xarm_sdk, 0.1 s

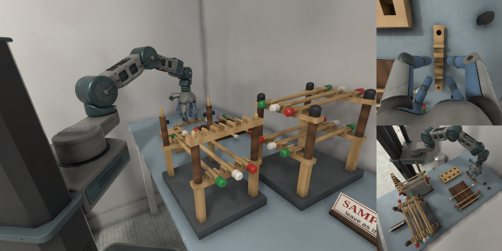R 678 -236 47, 0 0 -100, 98 -19 0, 55, tips 0 -37 157, 38 0 157, 0 37 158, -38 0 157. Base. Camera -411 -436 431, 91 17 -37, 15 -98 -10
arm.set_servo_cartesian([678.1, -236.2, 47.3, -179.9, 0.0, 79.0])
arm.set_gripper_position(294)
arm.move_thumb(0.0, -37.3, 157.3)
arm.move_index(37.7, 0.0, 157.4)
arm.move_middle(0.0, 37.2, 157.7)
arm.move_ring(-37.9, 0.0, 157.5)
base.move(0.0, 0.0, 0.0)

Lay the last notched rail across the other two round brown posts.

arm.set_servo_cartesian([678.2, -236.7, 42.9, -180.0, 0.0, 79.1])
arm.set_gripper_position(285)
arm.move_thumb(0.0, -34.7, 157.3)
arm.move_index(35.1, 0.0, 157.5)
arm.move_middle(0.0, 34.2, 157.8)
arm.move_ring(-35.3, 0.0, 157.5)
base.move(0.1, 0.0, 0.0)
